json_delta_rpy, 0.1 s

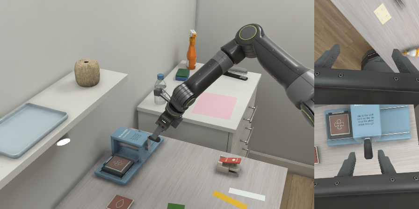R 393 -666 170, 32 -35 -88, -75 -66 -1, 46. L 642 235 135, 0 0 -100, 0 -100 0, 110. Camera 811 398 955, -31 -81 -50, -93 36 0

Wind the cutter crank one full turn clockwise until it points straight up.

{"right": {"position": {"x": -0.6, "y": -0.2, "z": -0.3}}, "left": {"position": {"x": -0.3, "y": -0.4, "z": 0.2}}}
